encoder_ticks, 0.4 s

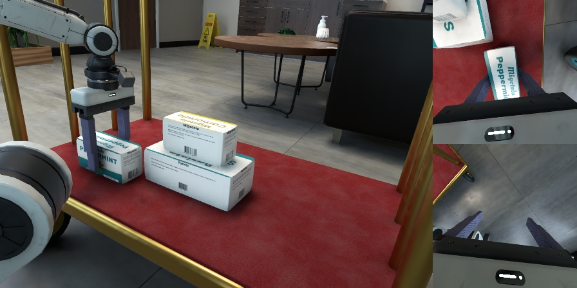R joints 52 64 -57 109 74 -93 40, 419 -335 569, 0 0 -100, 0 -100 0, 128. L joints -22 20 16 87 26 -71 -60, 224 444 257, 0 0 -100, -67 -74 0, 77. Torso joints 80. Camera 331 -232 574, 19 90 -38, 98 -18 6
2637,2774,1396,3283,2892,994,2499,128,1801,2278,2232,3032,2342,1236,1369,77,80

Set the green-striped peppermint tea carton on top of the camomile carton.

2637,2774,1396,3283,2892,994,2499,128,1801,2278,2232,3032,2342,1236,1369,71,80
